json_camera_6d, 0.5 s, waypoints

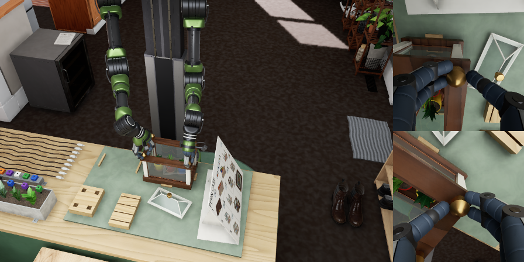R -257 114 1718, -2 72 69, -89 31 -34, 20, tips 0 -20 146, 12 16 147, -12 18 147. L -37 151 1681, -2 72 69, -25 66 -70, 19, tips 0 18 145, 12 -16 147, -12 -20 147. Base. Camera 2301, 1 -72 -69
{"right": {"position": [-0.257, 0.114, 1.718], "rotation": [0.457, 0.621, -0.637, -0.889, 0.307, -0.339], "gripper": 0.020, "thumb": [0.000, -0.020, 0.146], "index": [0.012, 0.016, 0.147], "middle": [-0.012, 0.018, 0.147]}, "left": {"position": [-0.037, 0.151, 1.681], "rotation": [0.968, 0.184, -0.171, -0.251, 0.664, -0.704], "gripper": 0.019, "thumb": [0.000, 0.018, 0.145], "index": [0.012, -0.016, 0.147], "middle": [-0.012, -0.020, 0.147]}, "base": [0.000, 0.000, 0.000]}

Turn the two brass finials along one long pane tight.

{"right": {"position": [-0.256, 0.114, 1.717], "rotation": [-0.061, 0.693, -0.719, -0.998, -0.052, 0.034], "gripper": 0.000, "thumb": [0.000, 0.005, 0.133], "index": [0.012, -0.004, 0.137], "middle": [-0.012, -0.002, 0.138]}, "left": {"position": [-0.038, 0.151, 1.681], "rotation": [0.700, 0.502, -0.507, -0.714, 0.479, -0.511], "gripper": 0.000, "thumb": [0.000, 0.002, 0.138], "index": [0.012, -0.001, 0.141], "middle": [-0.012, -0.005, 0.141]}, "base": [0.000, 0.000, 0.000]}
